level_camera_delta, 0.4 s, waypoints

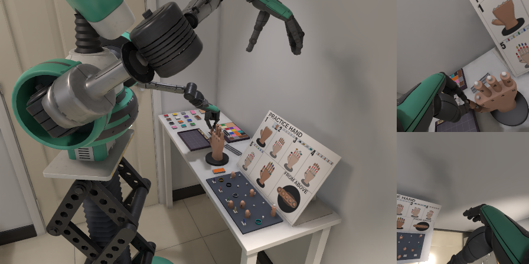R 196 161 777, 0 100 0, 100 0 -5, 96, tips 15 -12 123, 21 106 124, 4 106 125, -13 107 122, -28 104 102. L 73 638 1264, 2 100 2, -87 3 -49, 0, tips 15 -38 124, 16 -57 125, 7 -45 63, -10 -42 56, -22 -42 51. Base. Camera 792, 1 47 88, 100 -1 0

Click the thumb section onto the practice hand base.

R500500499 L499509499500500499500t500494498i501505498m500500500r500500501l501501501 B500500500
